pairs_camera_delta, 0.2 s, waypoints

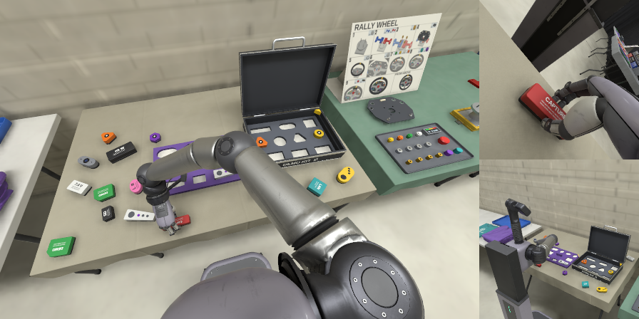R -219 215 626, 0 54 84, 27 81 -52, 23, tips 12 21 104, 20 57 105, 5 57 105, -8 34 53. Base. Head -14 57. Camera 665, 0 -54 -84

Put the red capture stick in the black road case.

position x=+0 y=+0 z=+0 rotation rx=+0.0 ry=+0.0 rz=-0.2 grip=-14 thumb thumb_x=+1 thumb_y=+16 thumb_z=-4 index index_x=-1 index_y=-8 index_z=-2 middle middle_x=+0 middle_y=-8 middle_z=-2 ring ring_x=+0 ring_y=+0 ring_z=-2 | base forward=+0 left=+0 turn_left=+0.0
